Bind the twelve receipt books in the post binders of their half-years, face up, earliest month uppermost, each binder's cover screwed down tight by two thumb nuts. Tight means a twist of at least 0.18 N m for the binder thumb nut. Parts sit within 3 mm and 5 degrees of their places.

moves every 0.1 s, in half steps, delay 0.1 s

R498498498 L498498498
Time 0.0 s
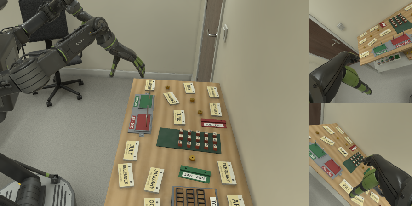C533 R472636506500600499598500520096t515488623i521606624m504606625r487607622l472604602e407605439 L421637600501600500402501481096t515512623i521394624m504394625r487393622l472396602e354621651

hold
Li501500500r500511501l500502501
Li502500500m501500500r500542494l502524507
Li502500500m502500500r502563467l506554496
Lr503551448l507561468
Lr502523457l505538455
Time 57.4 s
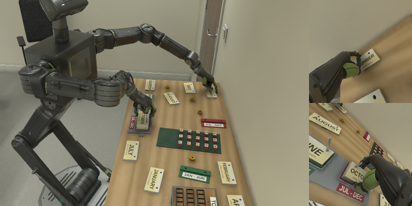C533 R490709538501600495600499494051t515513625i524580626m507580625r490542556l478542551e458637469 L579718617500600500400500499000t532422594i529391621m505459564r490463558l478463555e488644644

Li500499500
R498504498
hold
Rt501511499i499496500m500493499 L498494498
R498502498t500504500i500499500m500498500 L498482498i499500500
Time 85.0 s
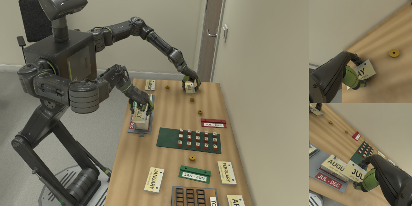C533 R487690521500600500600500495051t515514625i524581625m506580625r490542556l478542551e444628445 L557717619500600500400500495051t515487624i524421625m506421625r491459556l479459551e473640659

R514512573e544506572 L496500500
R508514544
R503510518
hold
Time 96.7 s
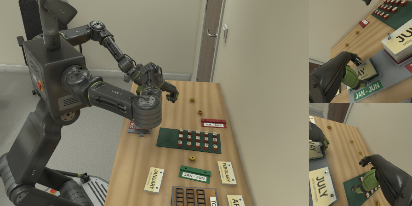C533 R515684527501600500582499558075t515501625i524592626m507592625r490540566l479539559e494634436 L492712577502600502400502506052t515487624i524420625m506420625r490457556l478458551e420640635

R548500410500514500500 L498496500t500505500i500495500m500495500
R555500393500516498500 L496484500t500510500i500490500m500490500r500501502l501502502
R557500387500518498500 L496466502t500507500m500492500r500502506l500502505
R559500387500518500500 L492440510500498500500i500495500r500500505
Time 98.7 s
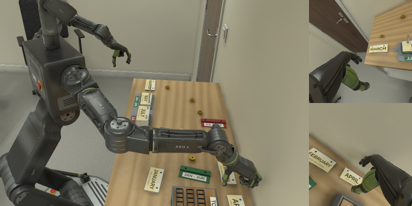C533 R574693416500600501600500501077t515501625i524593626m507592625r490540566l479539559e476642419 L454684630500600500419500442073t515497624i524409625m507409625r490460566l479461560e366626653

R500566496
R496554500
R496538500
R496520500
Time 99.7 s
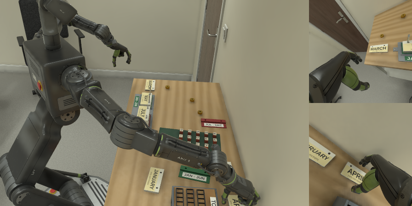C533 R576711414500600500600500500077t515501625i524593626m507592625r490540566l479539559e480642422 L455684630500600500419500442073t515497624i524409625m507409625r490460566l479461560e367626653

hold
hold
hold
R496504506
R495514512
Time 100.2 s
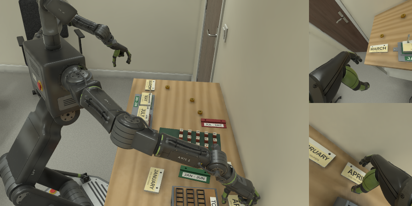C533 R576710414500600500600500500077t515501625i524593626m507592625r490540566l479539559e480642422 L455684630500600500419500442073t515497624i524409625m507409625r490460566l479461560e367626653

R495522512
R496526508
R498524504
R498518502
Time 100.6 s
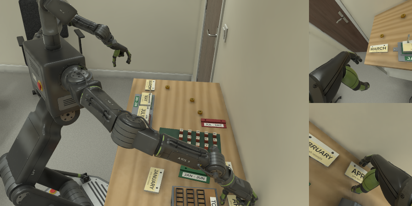C533 R576715416500600500600500500077t515501625i524593626m507592625r490540566l479539559e481642423 L455684630500600500419500442073t515497624i524409625m507409625r490460566l479461560e367626653

hold
R494504500
Rm500501501
hold
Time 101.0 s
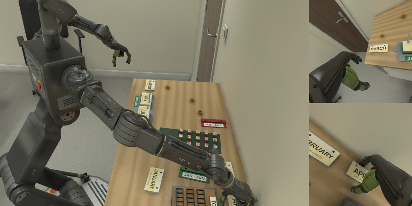C533 R576717416500600500600500500077t514501625i524593626m507592625r490540566l479539559e482642424 L454684630500600500419500442073t515497624i524409625m507409625r490460566l479461560e367626653

Rt501505500i500495500m500494501
R496502500t501511500i500489500m500488500
Ri500489500
Rt501511500i500489500m500488500
R496504500t500512500i500495500m500495500
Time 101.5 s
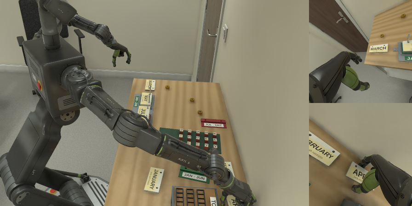C533 R576717416500600500600500500064t515505624i524583626m507584625r490540566l479539559e482642424 L454684630500600500419500442073t515497624i524409625m507409625r490460566l479461560e367626653

Rt500511500i500495500m500495500
Rt500503500i500498500m500498500
R498504500t501507500i500496499m500495499r500500499l500500499
Rt501512499i499494499m499493498r500500497l501500497
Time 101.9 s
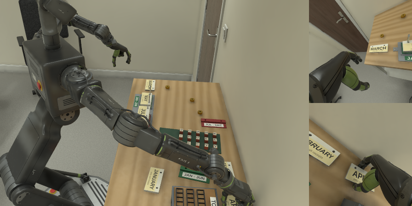C533 R576717416500600500600500500054t514509624i524578626m507579625r490540566l479539559e482642424 L454684630500600500419500442073t515497624i524409625m507409625r490460566l479461560e367626653

Rt501515499i499494499
R496500500t501516499i499493500m500492499r500500497
R498488500r500500497l501500498
R498470500t501516498i500493499l500500498
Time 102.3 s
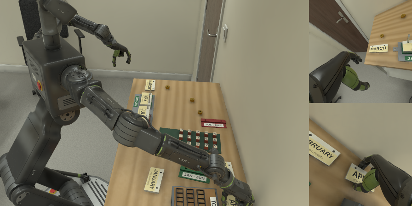C533 R576717416500600500600500500052t515510624i523577626m506577625r490540562l479539556e482642424 L454684630500600500419500442073t515497624i524409625m507409625r490460566l479461560e367626653

R498436504r500500497l500500498
R492410510500500500500l500500498
R485402527m499491498r500501497l500501498
R476406543
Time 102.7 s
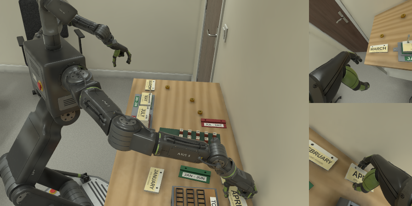C533 R575704418500600500600500500051t515511624i524576625m507577626r490540559l479539554e478642420 L455684630500600500419500442073t515497624i524409625m507409625r490460566l479461560e367626653

R467424566
R456446586t501515499r500501499l500501499
R449470603
R445488611502500502500
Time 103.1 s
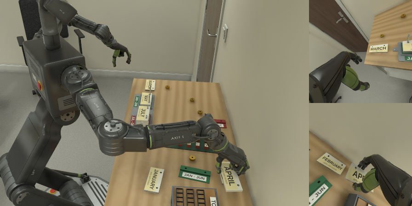C533 R568689433501600499600499500051t515510624i524576625m506577626r490541557l478541552e470643416 L455684630500600500419500442073t515497624i524409625m507409625r490460566l479461560e367626653

R444496615t501516499m500492498r499501499l500501499
R443498613502502502500
R443500613
R444500615e521500513
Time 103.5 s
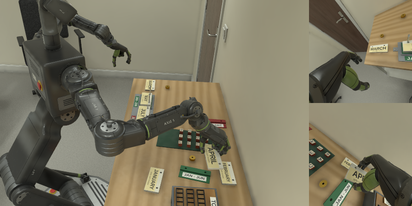C533 R556689456500600500600500498051t515510624i524576625m506577626r490542556l478542551e468642414 L454684630500600500419500442073t515497624i524409625m507409625r490460566l479461560e367626653

R444498615e529500517
R443496613
R441498611
R441500613
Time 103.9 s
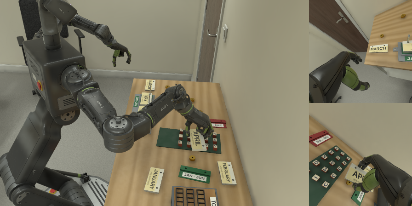C533 R545689480500600500600500498051t515510624i524576625m506577626r490542556l478542551e474641418 L455684630500600500419500442073t515497624i524409625m507409625r490460566l479461560e367626653

R443498613502502502500
R443498611
R443498611
R443498611e574480590
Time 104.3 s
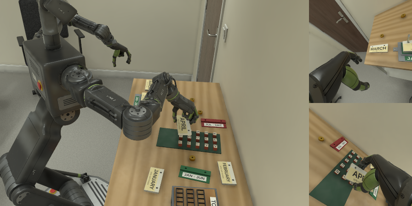C533 R533689504500600500600500497051t515510624i524576625m506577626r490542556l478542551e487638428 L455684630500600500419500442073t515497624i524409625m507409625r490460566l479461560e367626653

R443496611500502500500t500516498r500501499e573476603
R441496611
R441498611
R443498611
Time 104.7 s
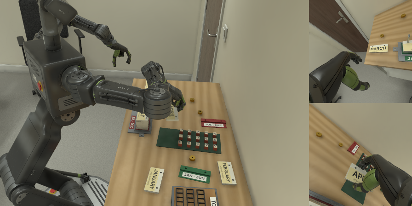C533 R522689528501600500600499496051t515510624i524576625m506577626r490543556l478542551e503634450 L455684630500600500419500442073t515497624i524409625m507409625r490460566l479461560e367626653

R443498611500502502500e535486638
R443500611
R443498611
R443498609
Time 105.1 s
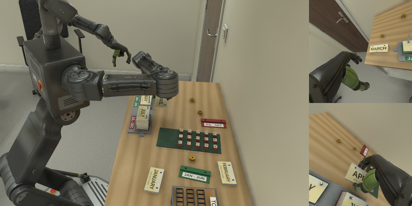C533 R510689552500600500600500495051t515510624i524576625m506577626r490543556l478542551e511632479 L454684630500600500419500442073t515497624i524409625m507409625r490460566l479461560e367626653

R445498607e482482631
R447500603e470472626
R451504595502502500500e465488612
R456512582
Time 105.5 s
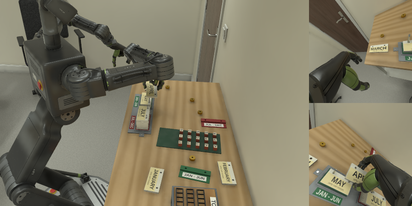C533 R499689575500600500600500495051t515510624i524576625m506577626r490543556l478542551e508629507 L454684630500600500419500442073t515497624i524409625m507409625r490460566l479461560e367626653

R471518555
R485522527
R496514506
hold
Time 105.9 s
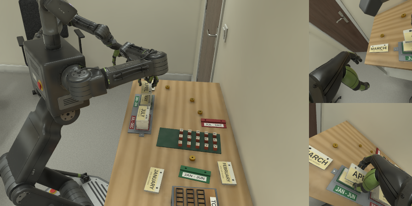C533 R493694586500600500600500494051t515510624i524576625m506577626r490543556l478542551e503632521 L454684630500600500419500442073t515497624i524409625m507409625r490460566l479461560e367626653

R500498498
R498498498
hold
hold
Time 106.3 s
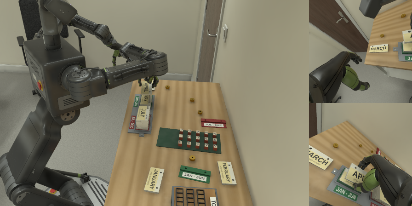C533 R493694586500600500600500494051t515510624i524576625m506577626r490543556l478542551e502632521 L454684630500600500419500442073t515497624i524409625m507409625r490460566l479461560e367626653

R500498494
R502500492
hold
hold
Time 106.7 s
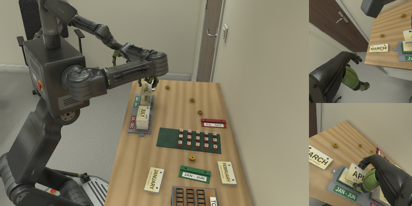C533 R494694586500600500600500494051t515510624i524576625m506577626r490543556l478542551e503632520 L454684630500600500419500442073t515497624i524409625m507409625r490460566l479461560e367626653

hold
R500500498496504498500
R500502500492506498500
R500504500492508498500
R502504500492508498500
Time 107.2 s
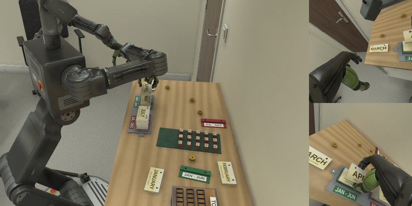C533 R494694586500600497600500492051t515510624i524576625m506577626r490543556l478542551e502633522 L454684630500600500419500442073t515497624i524409625m507409625r490460566l479461560e367626653

R500510500
R500512498
R500508496
hold
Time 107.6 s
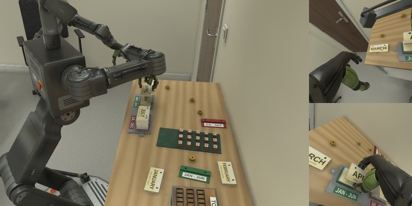C533 R494697586500600494599499489051t515510624i524576625m506577626r490543556l478542551e501634525 L454684630500600500419500442073t515497624i524409625m507409625r490460566l479461560e367626653

hold
R500498498
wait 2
R500512498
R500530498
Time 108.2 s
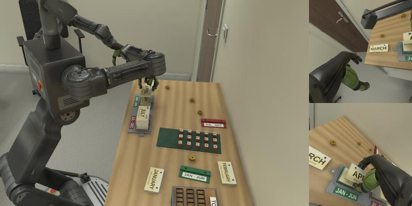C533 R494698586501600494599499489051t515510624i524576625m506577626r490543556l478542551e501634525 L454684630500600500419500442073t515497624i524409625m507409625r490460566l479461560e367626653

R500546496e496522508
R498558494
R500542496
R500526496
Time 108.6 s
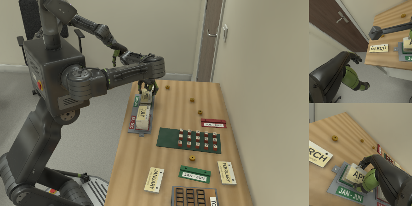C533 R494708586501600494599499489051t514510624i524576625m506577625r490543556l478542551e500639526 L454684630500600500419500442073t515497624i524409625m507409625r490460566l479461560e367626653

R500510498
hold
hold
R500502496
Rt501512499i499495499m500493498
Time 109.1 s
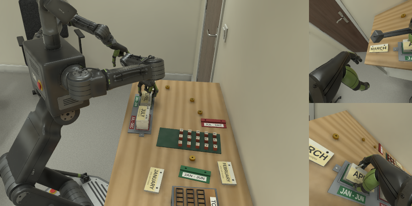C533 R494710586500600494599499489051t514510624i524576625m506577625r490543556l478542551e500641526 L454684630500600500419500442073t515497624i524409625m507409625r490460566l479461560e367626653

Rt500504500i500498500m500498500
R500500496t500499500i500501500m500501500
R500498496t500497500i500503500m500503500
R500494496t500495500i500505500m500505500
R500488498t501490500i500513500m500513500r500498504l501498503
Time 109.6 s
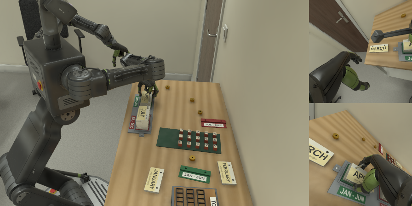C533 R494710586500600494599499489055t514508624i524578625m506579626r490543556l478542551e500641526 L454684630500600500419500442073t515497624i524409625m507409625r490460566l479461560e367626653

R498476498t501494500m500511500r500499503l500499503
R498454498t501499500m500507500r500498507l501498505
R500434498i500502500r500499504l500499503
R500426498e500454496
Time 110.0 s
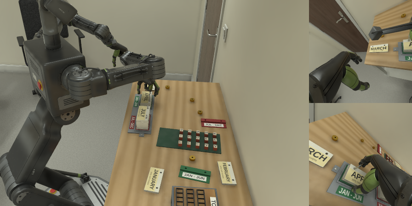C533 R494705586501600494599499489074t514501624i524590625m506590626r490541560l478540554e500639526 L454684630500600500419500442073t515497624i524409625m507409625r490460566l479461560e367626653

R500428498r500500502l500500502
R500444498r500500502
R500464498r500500502e496472500
R500482496r500500502l501500502e494478504
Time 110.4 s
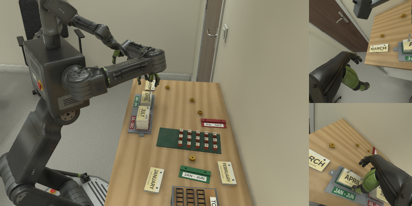C533 R494691586501600494599499489073t515503624i524590625m506591626r490540564l478540557e500630524 L454684630500600500419500442073t515497624i524409625m507409625r490460566l479461560e367626653

Rr500500502
hold
hold
B502502505
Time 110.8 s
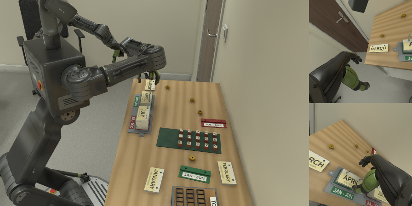C533 R494689586501600494599499489073t515503624i524590625m506591626r490540566l479540559e500627524 L454684630500600500419500442073t515497624i524409625m507409625r490460566l479461560e367626653

B506507519
B512513538
B517517552
B518519555
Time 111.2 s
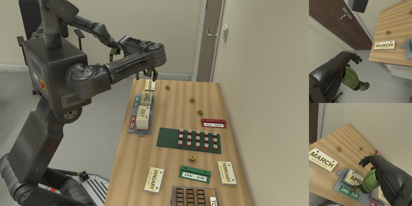C533 R490688598501600494600499496073t515503624i524590625m506591626r490540566l479540559e500627534 L447684639500600500423500436073t515497624i524409625m507409625r490460566l479461560e360626655

B516517548
B511512533
B505505514
hold
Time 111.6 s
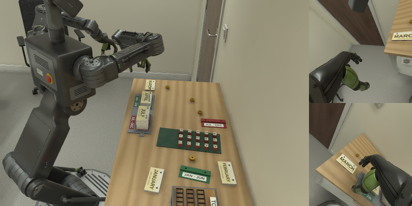C533 R480689620502600493600498509073t515503624i524590625m506591626r490540566l479540559e499627559 L432685656500600499432499427073t515497624i524409625m507409625r490460566l479461560e343626659

hold
hold
hold
hold
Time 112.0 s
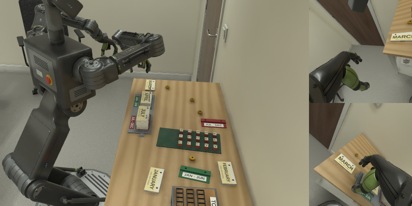C533 R481688618502600494600499508073t515503624i524590625m506591626r490540566l479540559e499627558 L434684653500600500431500427073t515497624i524409625m507409625r490460566l479461560e343626659

hold
R500498496
hold
hold
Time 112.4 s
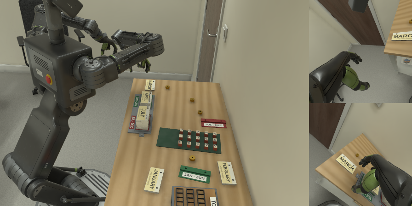C533 R481689619502600494600499509073t515503624i524590625m506591626r490540566l479540559e499627559 L433684654500600500432500427073t515497624i524409625m507409625r490460566l479461560e343626659

R513498487500494500500 L500498498
R531500474500486500500
R560500451502476500500
R583498432502468502500
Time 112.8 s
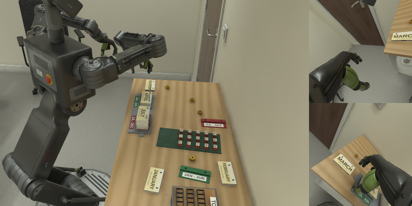C533 R485689615502600494599499516073t515503624i524590625m506591626r490540566l479540559e502627555 L433684654500600500431500427073t515497624i524409625m507409625r490460566l479461560e343626659

R598498421502462502500e567492363
R602500417502458502500e555498349
R602500417502456500500e540504338
R602500419502458500500e524514335
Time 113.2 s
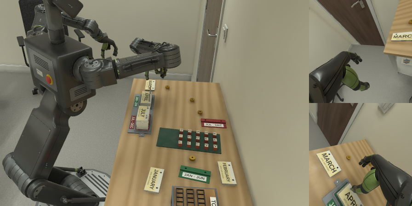C533 R506689599502600496590499543073t515503624i524590625m506591626r490540566l479540559e516626527 L433684654500600500431500427073t515497624i524409625m507409625r490460566l479461560e343626659

R604500419502458502500e506520338
R604500417502458502500e491526348
R604500417502458500500e480526369
R604500419502458500500e473520393
